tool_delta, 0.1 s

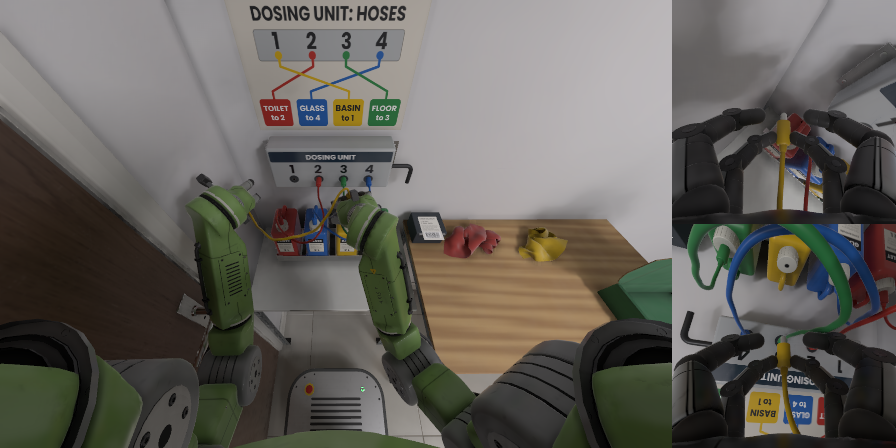R 41 453 426, -8 59 81, -97 15 -21, 37, tips 18 -27 131, 18 27 131, -18 14 144, -18 -15 145. L -265 456 433, -24 65 72, 74 -36 57, 37, tips 18 26 131, 18 -26 131, -18 -15 145, -18 14 145. Base. Head 0 52. Camera 844, 0 79 62, 100 0 0

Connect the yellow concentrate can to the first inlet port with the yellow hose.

R522481529497507515499t500500500i500499500m500483493r500517493 L506532502493502517499t500499500i500501500m500518493r500483493 B500500500 E500500
